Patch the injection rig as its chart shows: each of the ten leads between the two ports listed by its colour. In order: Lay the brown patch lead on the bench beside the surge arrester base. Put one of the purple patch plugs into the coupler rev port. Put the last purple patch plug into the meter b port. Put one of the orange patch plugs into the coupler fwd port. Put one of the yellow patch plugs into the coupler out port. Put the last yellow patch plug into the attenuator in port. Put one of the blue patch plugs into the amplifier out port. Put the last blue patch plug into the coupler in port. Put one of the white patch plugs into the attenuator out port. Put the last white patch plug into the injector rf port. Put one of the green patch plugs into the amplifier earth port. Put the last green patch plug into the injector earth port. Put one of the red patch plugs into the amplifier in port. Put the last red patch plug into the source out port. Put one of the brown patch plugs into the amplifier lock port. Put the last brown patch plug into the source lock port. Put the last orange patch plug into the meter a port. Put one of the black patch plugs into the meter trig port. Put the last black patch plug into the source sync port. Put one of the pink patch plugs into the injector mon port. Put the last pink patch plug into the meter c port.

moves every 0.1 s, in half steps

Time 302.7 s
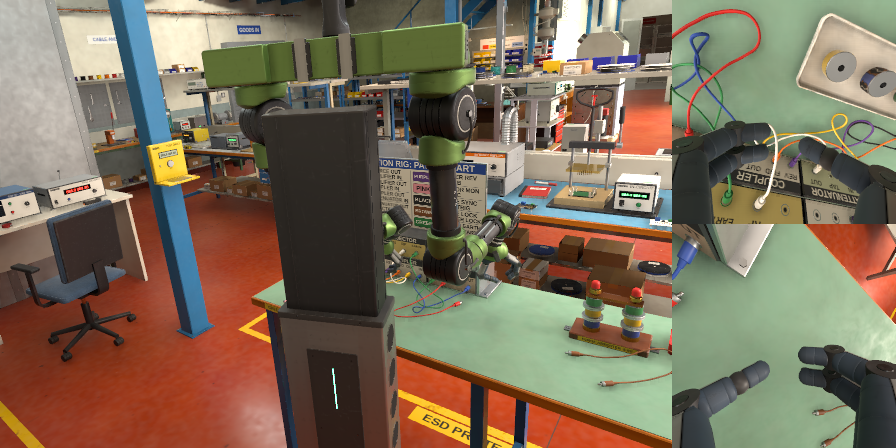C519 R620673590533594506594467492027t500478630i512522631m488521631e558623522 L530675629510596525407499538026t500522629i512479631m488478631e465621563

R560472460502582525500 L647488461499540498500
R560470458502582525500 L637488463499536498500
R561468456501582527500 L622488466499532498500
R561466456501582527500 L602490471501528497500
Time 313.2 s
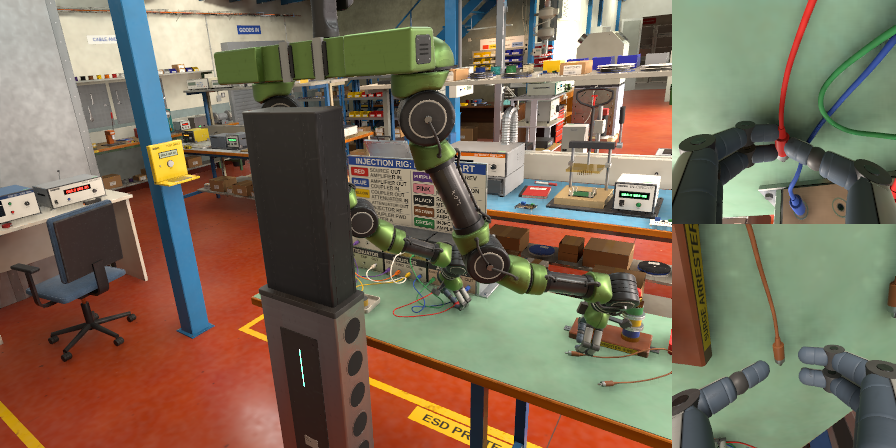C519 R651697527473596508470500405027t500478630i512522631m488521631e578616512 L586705610524596514450500587004t500509626i512488630m488488631e506609585

R492520509502506499500
R489534511
R489540511500506500500
R493536508
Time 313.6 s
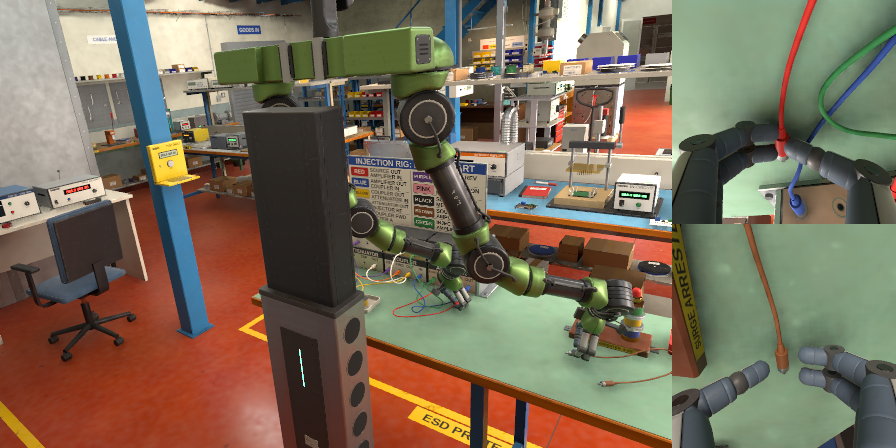C519 R650703529474596509467500406027t500478630i512522631m488521631e578616513 L586705610524596514450500587004t500509626i512488630m488488631e506609585

R495528504499504498500
R497516502
R496508501
hold
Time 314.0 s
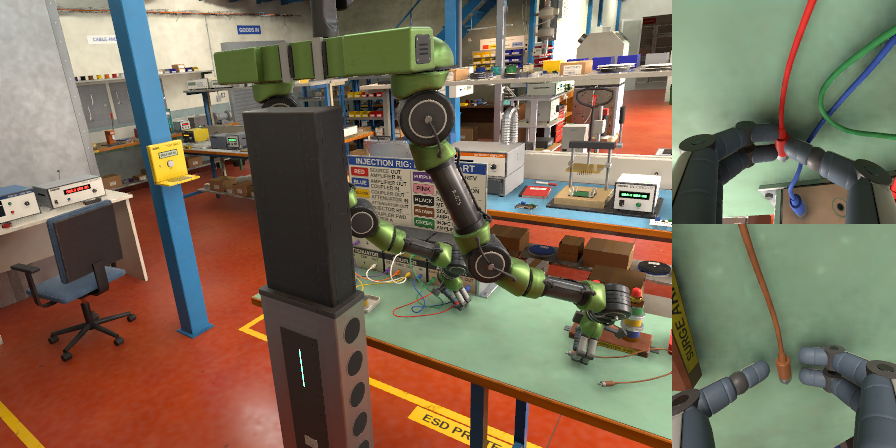C519 R650705529475596509466500406027t500478630i512521630m488521631e579616513 L586705610524596514450500587004t500509626i512488630m488488631e506609585

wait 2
Rt500505500i500496501m500495500
hold
Rt500505500m500495500
Rt500505500i500496501m500495500
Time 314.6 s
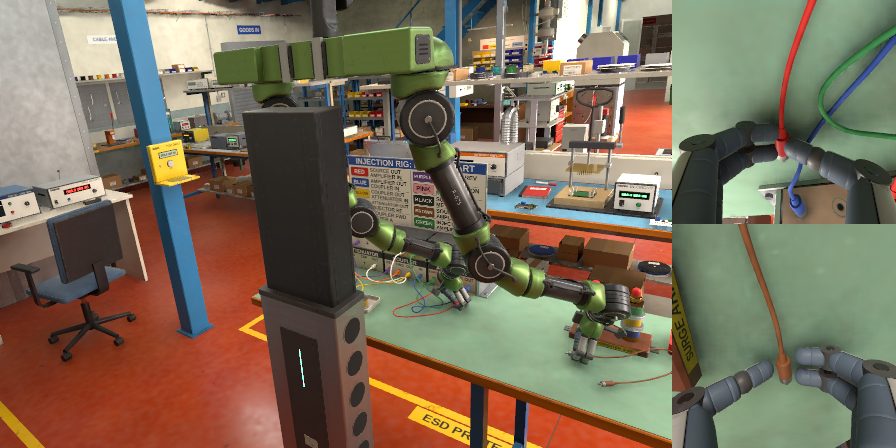C519 R650705529475596509466500406018t500482629i512518629m488517631e579616513 L586705610524596514450500587004t500509626i512488630m488488631e506609585

Rt500505500i500496501m500495500
Rt500505500m500495500
Rt500505500i500496501m500495500
Rt500499500i500496501m500500499
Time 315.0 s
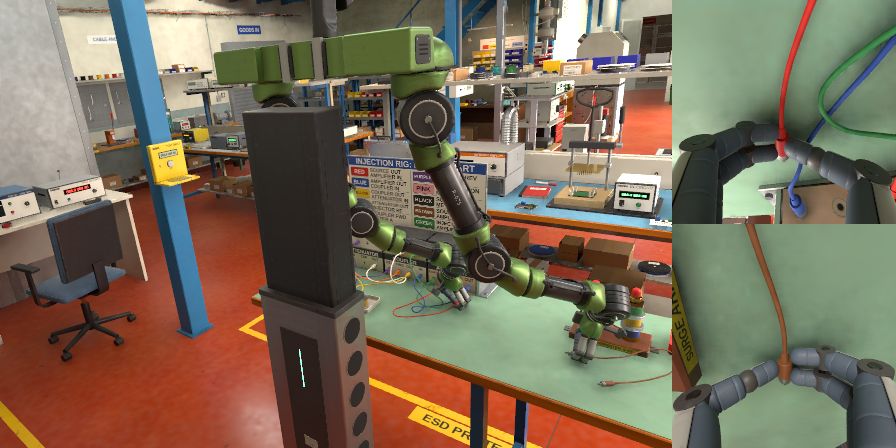C519 R650705529475596509466500406009t500487629i512514629m488512631e579616513 L586705610524596514450500587004t500509626i512488630m488488631e506609585

Rt500499500m500500499
Rt500502499i500500501m500498499
Rt500512493i500495498m500490496
Rt500520485i500489493m500484491
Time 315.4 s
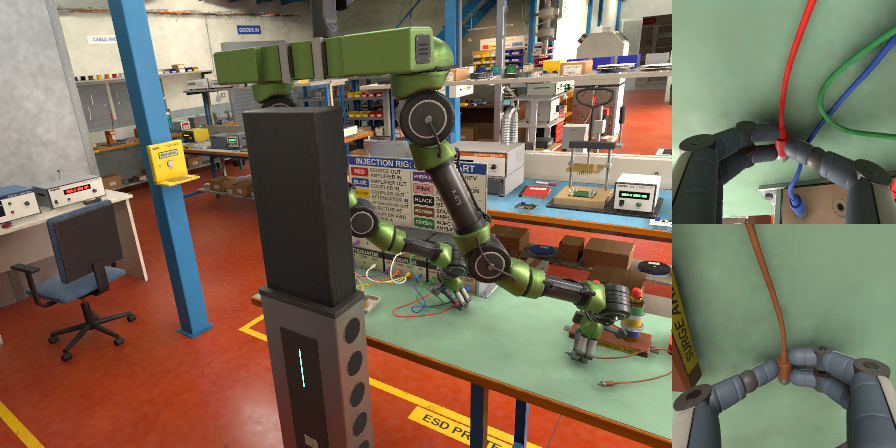C519 R650705529475596509466500406007t500488629i512512629m488512631e579616513 L586705610524596514450500587004t500509626i512488630m488488631e506609585

Rt500522482i500484491m500481488
Rt500519484i500484490
Rt500518487
hold
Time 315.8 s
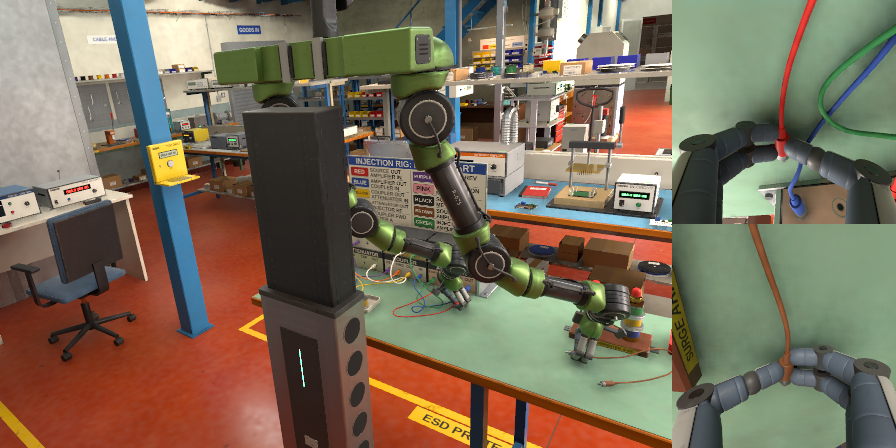C519 R650705529475596509466500406004t500491626i512513629m488512631e579616513 L586705611524596514450500587004t500509626i512488630m488488631e506609585

hold
hold
hold
hold
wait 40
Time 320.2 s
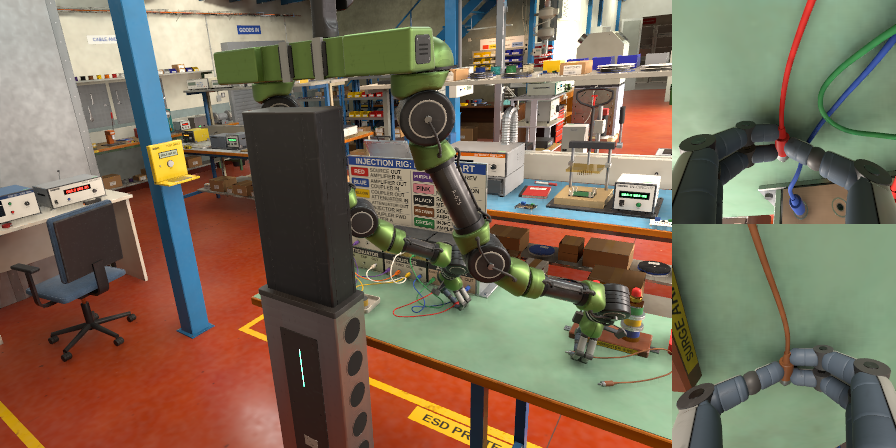C519 R650705529475596509466500406004t500491626i512513629m488512631e579616513 L586705611524596514450500587004t500509626i512488630m488488631e506609585

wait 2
R497490500 L497492500
R497476500 L497478500
R493452498500498500500t500516488i500485491m500482488 L492456499
R488430491499494498500t500513491i500487493m500484490 L480434500500498500500t500485489i500515491m500517489
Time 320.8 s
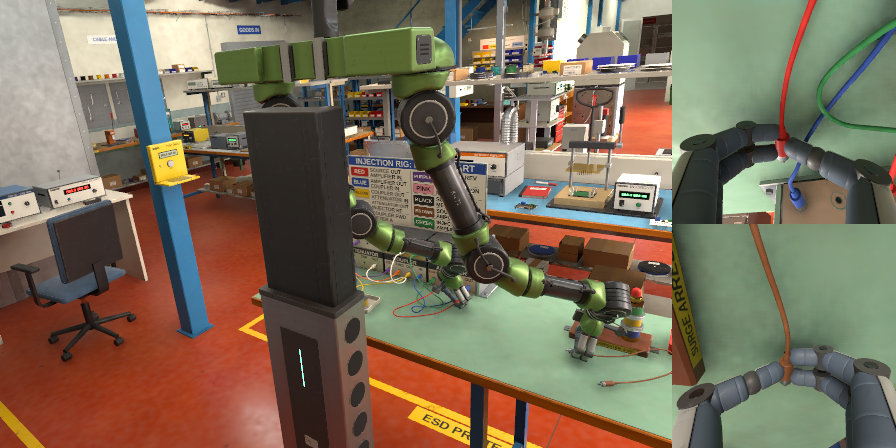C519 R650703529474596509466500406004t500491626i512513630m488512631e577617513 L586703611524596514450500587004t500509626i512488630m488488631e504610584

R476414476494480492500t500512493i500489494m500485491 L451418505500496500500t500487493i500512493m500514492
R461408457487464487500 L420410514500492500500t500486492i500513492m500515491
R445418439481446482500t500514491i500487493m500484490 L390414525500488500500t500484489i500515490m500517489
R433434428477434480500t500516488i500485491m500482488 L369420534500484500500t500482487i500517489m500519488
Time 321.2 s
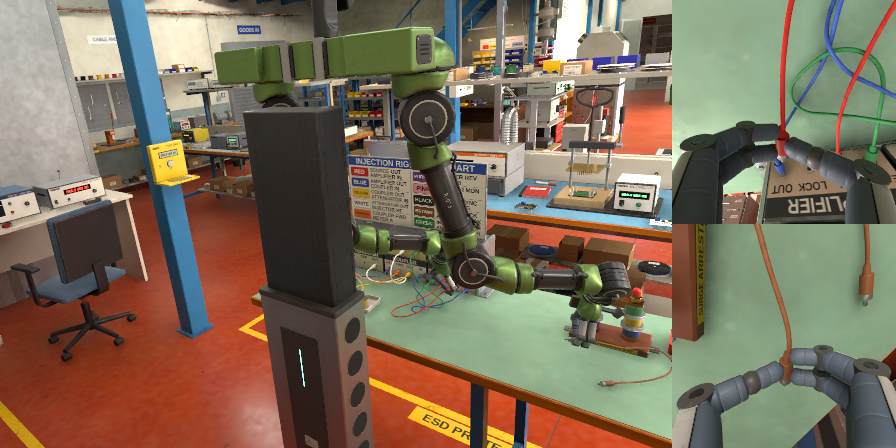C519 R645689524480598500482496402004t500491626i512513630m488512631e567620513 L576689612523596514447500585004t500509626i512488631m488488632e488618584

R428456424476426478500t500518486i500484490m500481487 L358428542500482500500t500482486m500520487
R427470425476424478500 L352436547500482500500
R428482437476422478500 L351442553500482500500i500518488
R429486451477422480500 L351446556500482500500
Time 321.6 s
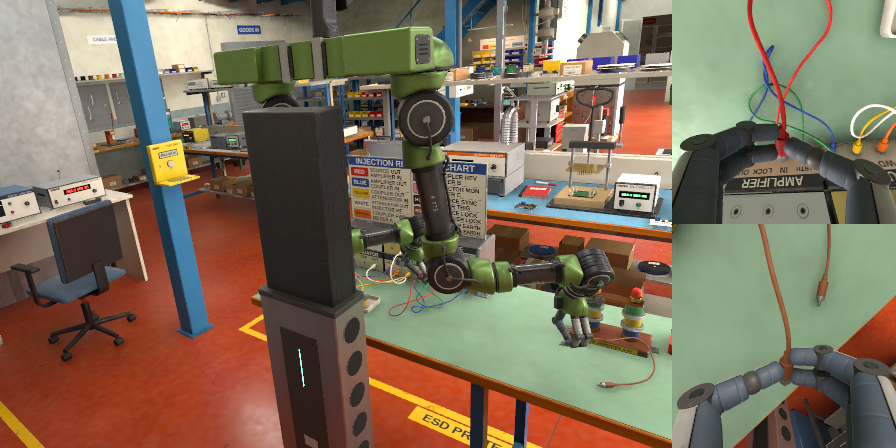C519 R634683511497598482522483404004t500491626i512513630m488512631e554622514 L553678620522596516439501579004t500509626i512488631m488488632e466622584

R434490478478422482500 L350446558500480500500
R440490504478422482500 L350448558501480502500
R445492530479420483500t500515490i500486492m500483490 L356452556501482502500
R448492548482418486500t500512492i500489493m500485491 L368456552501484502500
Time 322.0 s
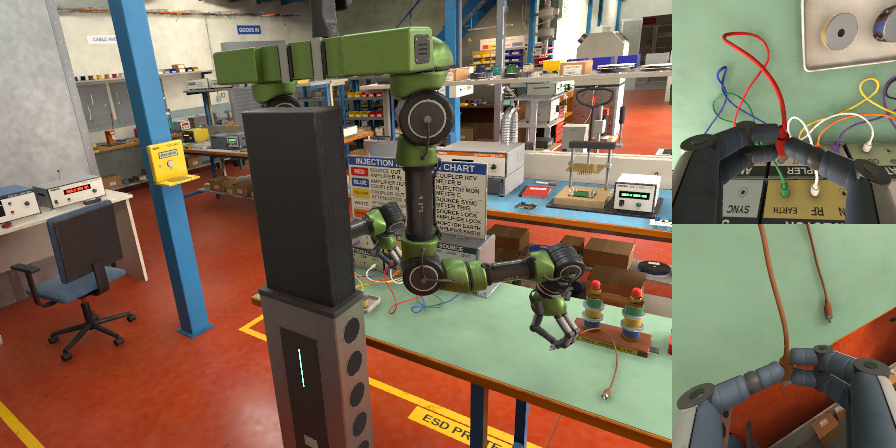C519 R625681510518595473558468425004t500491626i512513630m488512631e539623515 L529670629521596518431501573003t500509626i512488631m488488632e448622580

R451494558484418489500 L388462545501486502500
R454496564484418492500t500513492i500488493 L407466537501488502500
R456496570485418494500t500515489i500486491m500483489 L431476526501490502500
R457498574486418495500t500517488i500484491m500481488 L452482517t500483487i500517489m500519488
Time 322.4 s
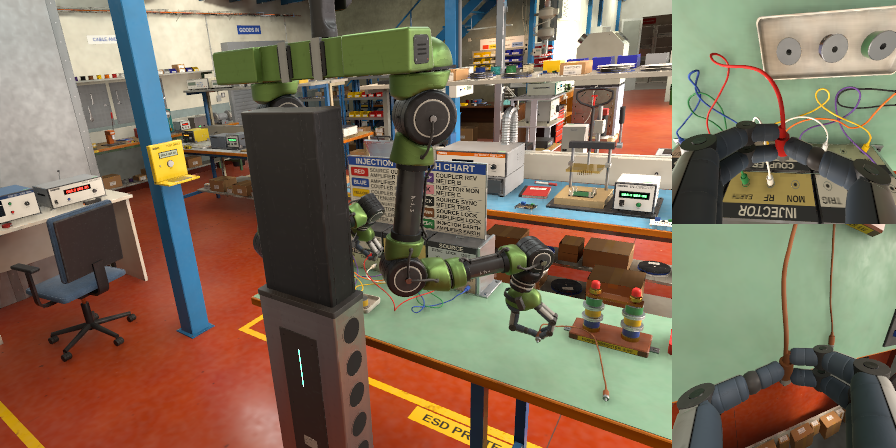C519 R617680520535591477583458462004t500491626i512513630m488512631e527621512 L513664636519596519426501568003t500509626i512488631m488488632e440621574

R456498577488418497500t500518486i500484490m500480487 L473490508t500486490i500514491m500516490
R457498579488418497500 Lt500487492i500513492m500515491
R457498579488418497500 L496498501500498500500
R460498582488418497500
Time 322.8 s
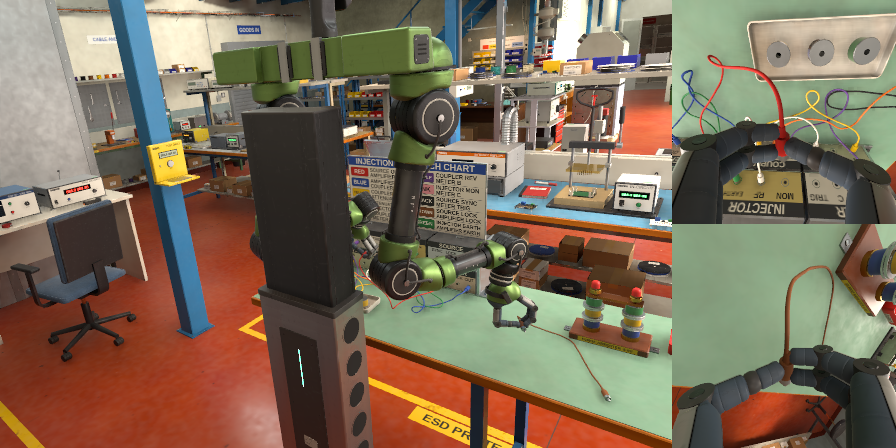C519 R611680533545589489589455506004t500491626i512513630m488512631e523620506 L510663637518596520425501566004t500509626i512488631m488488632e438620572

R460498582486418498500
R460498582486418498500
R458498583486418498500
R460498585487418500500
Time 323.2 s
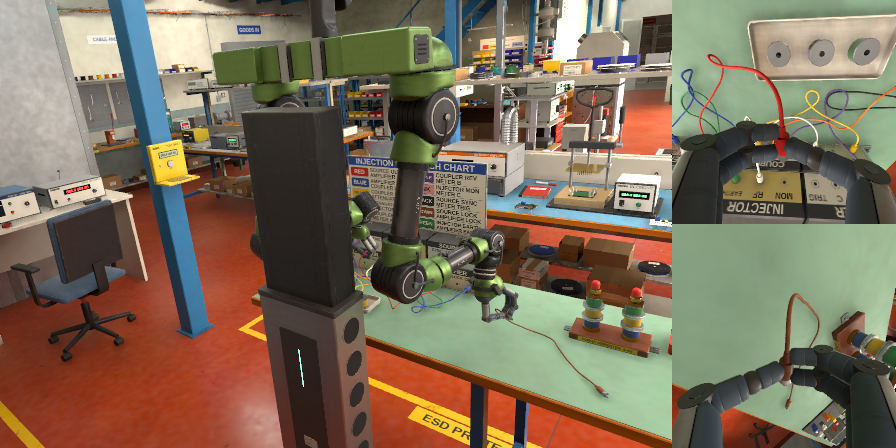C519 R605680547548588503576457549004t500491626i512513630m488512631e525620499 L510663637518596520425501566004t500509627i512488631m488488632e438621572

R458498586487416500500
R459498588487416500500t500516489i500485491m500482489
R459498588486418498500t500513492i500488493m500484491
R459498588486418498500t500512492m500485491
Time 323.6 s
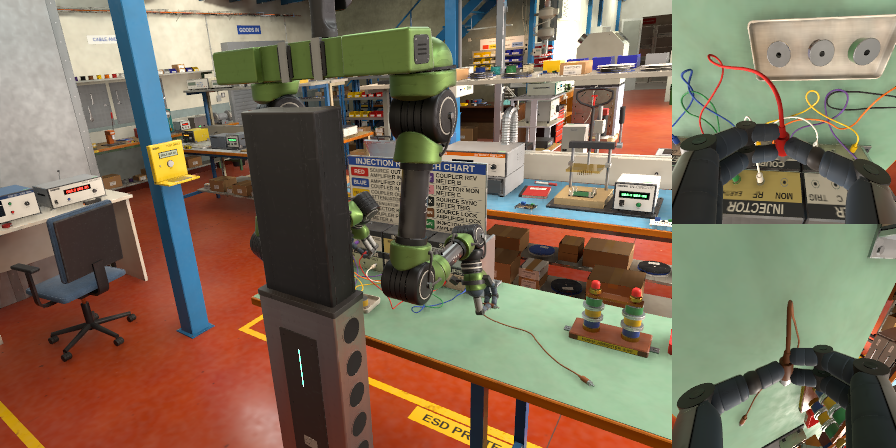C519 R598680562543588518544462581004t500491626i512513630m488512631e530620497 L510663637518596520425501566004t500509627i512488631m488488632e438621572

R458498589486418498500
R459498590486418498500
R457500592485418497500
R459500593485418497500
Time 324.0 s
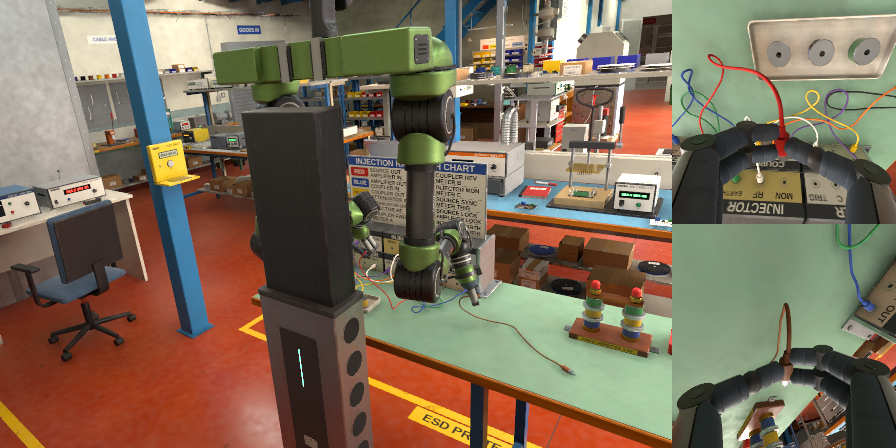C519 R591680577533590529502469595004t500491626i512513630m488512631e537621500 L510663637518596520425501566004t500509627i512488631m488488632e438621572

R460502595485418497500
R462504598485418497500
R465510598485418497500
R469514603484418495500
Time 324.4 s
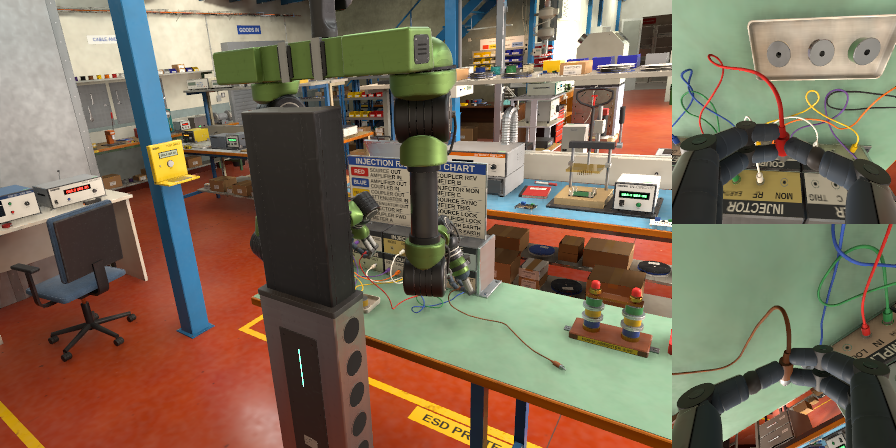C519 R585681593521592533458478588004t500491626i512513630m488512631e542623508 L510663637518596520425501566004t500509627i512488631m488488632e438621572

R472522608484418495500
R480532612484420495500
R496548612485430497500t500515490i500487492m500484490
R510560607488444497500t500516488i500485491m500482488
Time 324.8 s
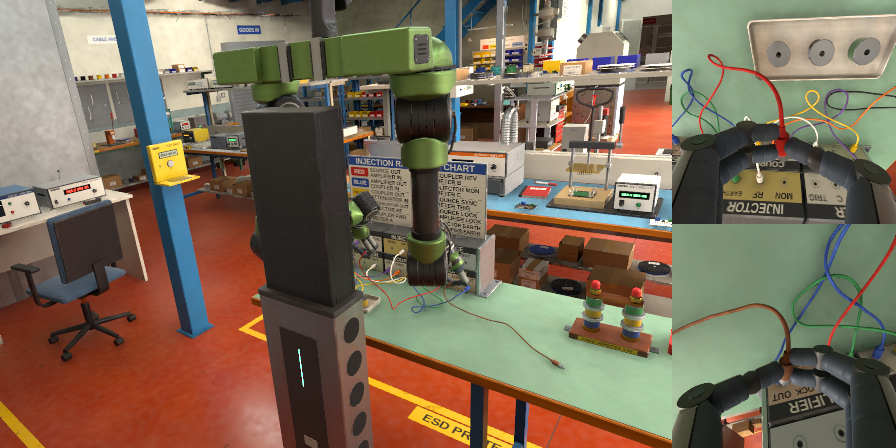C519 R581686611509595530423487563004t500491626i512513630m488512632e545623521 L510663637518596520425501566004t500509627i512488631m488488632e438621572

R523564588493464498500t500518486i500484490m500480487
R530560568
R529548543
R522534528
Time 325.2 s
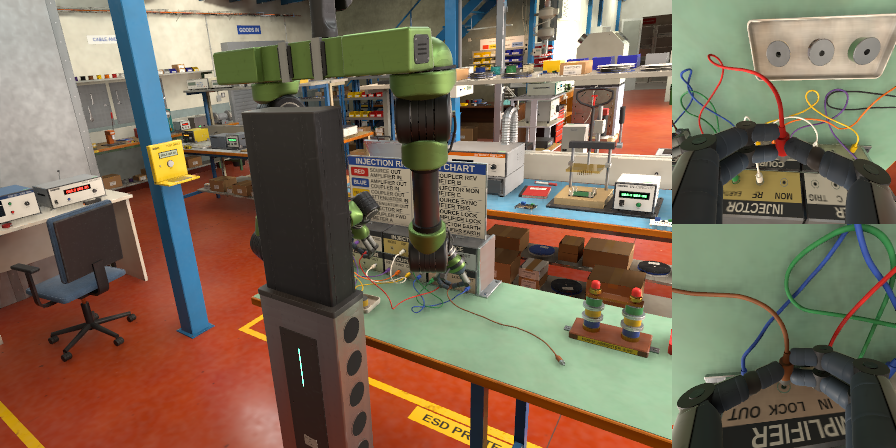C519 R585695624505596528414490550004t500491626i512513630m488512631e549620536 L510663638518596520425501566004t500509627i512488631m488488632e438621572

R513520513
Rt500517488m500481488
Rt500514491i500487493m500484490
Rt500512492i500489493m500485491
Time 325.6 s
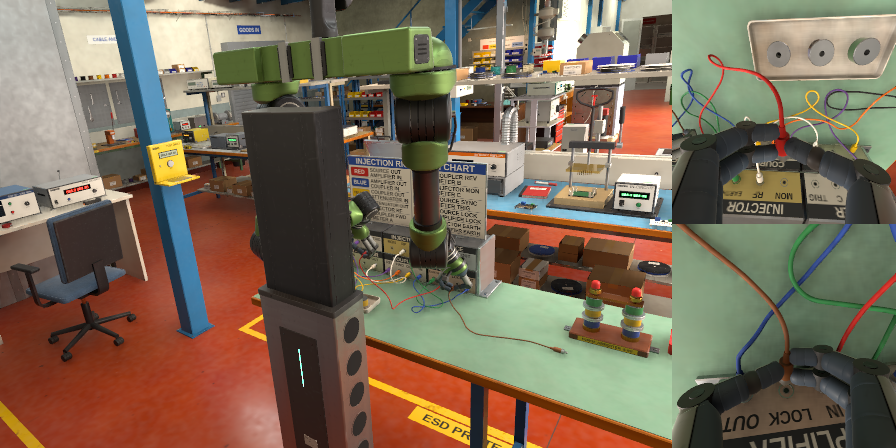C519 R587699626505596528414490550004t500491626i512513630m488512632e550620539 L510663637518596520425501566004t500509627i512488631m488488632e438620572

hold
hold
hold
hold
R500500497
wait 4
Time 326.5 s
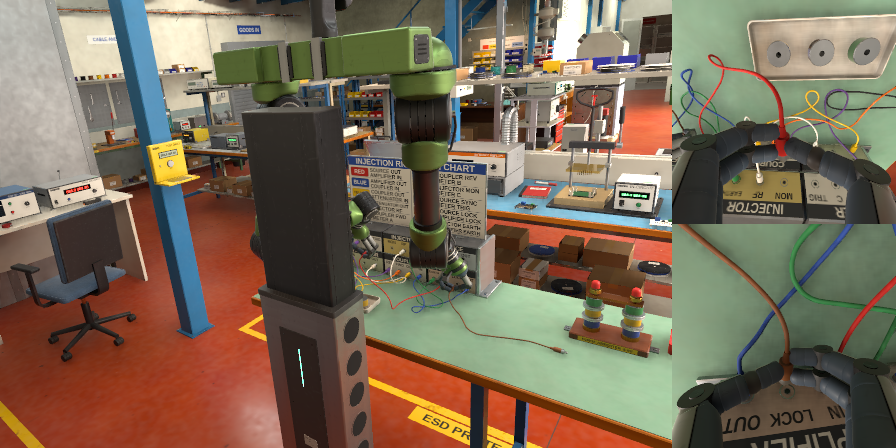C519 R587699626505596528414490550004t500491626i512513630m488512632e550620538 L510663637518596520425501566004t500509627i512488631m488488632e438620572

hold
hold
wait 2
R501498502
R501496504
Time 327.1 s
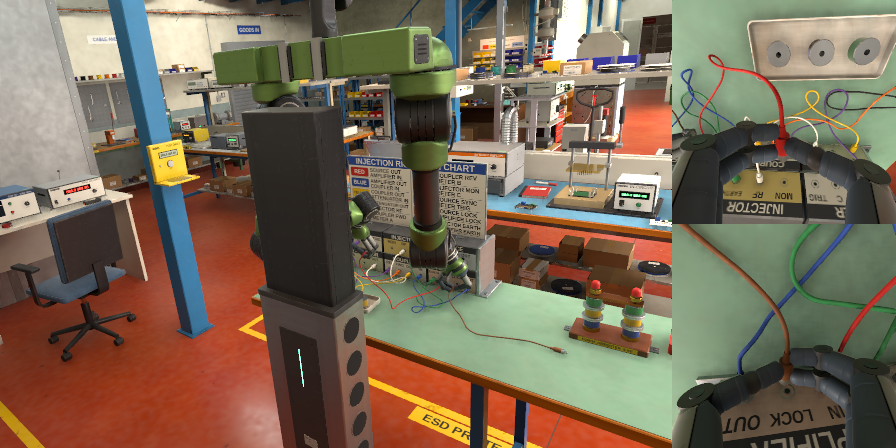C519 R587699626505596528414490550004t500491626i512513630m488512632e550620539 L510663637518596520425501566004t500509627i512488631m488488632e438620572

R502496509502502499500
R503496510
R504496512
R507496512
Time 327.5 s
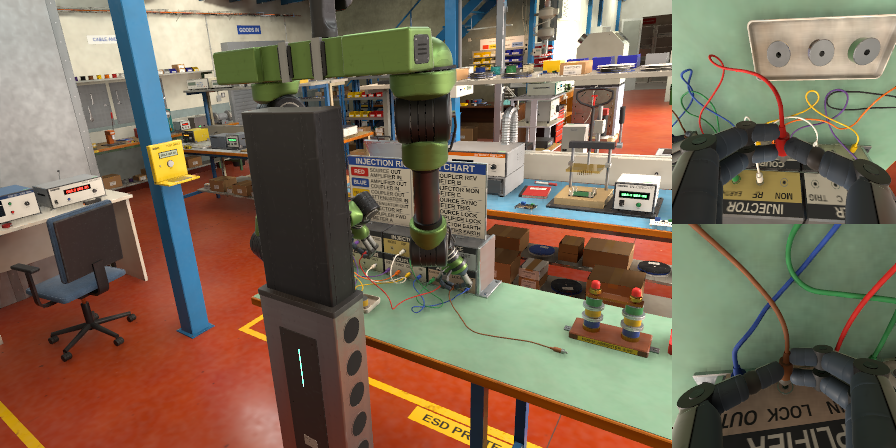C519 R588698628506596529414490551004t500491626i512513630m488512632e550619540 L510663637518596520425501566004t500509627i512488631m488488632e438620572

R509498511
R509498511
R509498511
R510496513t500514491i500488492m500484490
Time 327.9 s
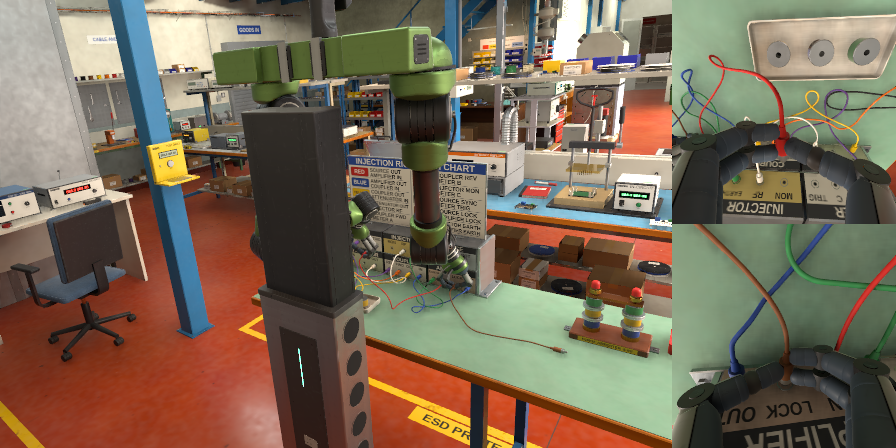C519 R589698630505596528414490551004t500491626i512513630m488512632e551619542 L509663637518596520425501566004t500509627i512488631m488488632e438620572

Rt500515489i500486492m500483489
Rt500517487i500484490m500481487
Rt500518487m500480487
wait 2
R509496511
